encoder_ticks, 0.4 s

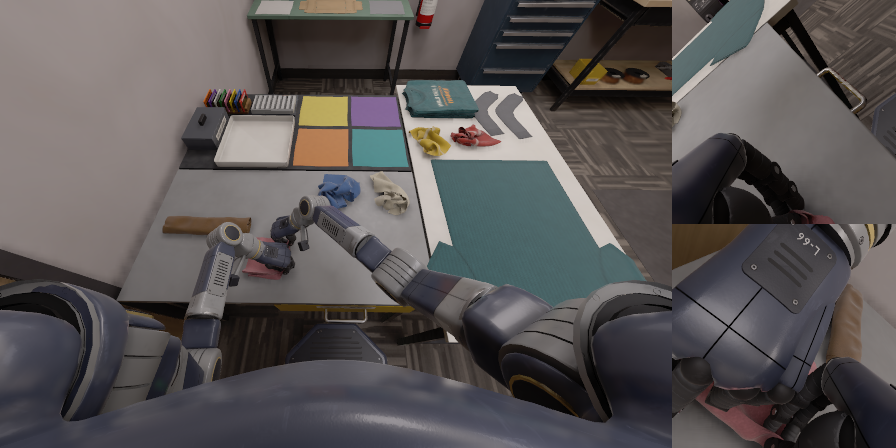R joints -28 40 -21 34 50 -52 -67, 448 176 785, 0 0 -100, 0 100 0, 0, tips 16 37 125, 25 52 126, 5 52 125, -10 43 57, -22 42 52. L joints 86 12 -83 81 49 -86 -98, 352 177 784, 0 0 -100, 0 100 0, 0, tips 14 -38 125, 24 -51 125, 7 -51 125, -10 -43 57, -22 -41 52. Torso joints 686. Base. Head 0 60. Camera 100 2 1530, 50 0 -87, 0 -100 0
1728,2504,1806,2435,2611,1456,1287,0,16,37,125,25,52,126,5,52,125,-10,43,57,-22,42,52,3023,2185,1101,2969,2606,1066,932,0,14,-38,125,24,-51,125,7,-51,125,-10,-43,57,-22,-41,52,686,0,0,2048,2049,2731

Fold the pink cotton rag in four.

1736,2496,1805,2449,2608,1449,1287,26,15,27,124,23,66,125,6,67,125,-10,41,62,-21,39,59,3027,2176,1095,2973,2598,1066,936,25,15,-27,124,23,-66,125,7,-66,125,-10,-41,62,-22,-40,57,686,0,0,2048,2051,2731
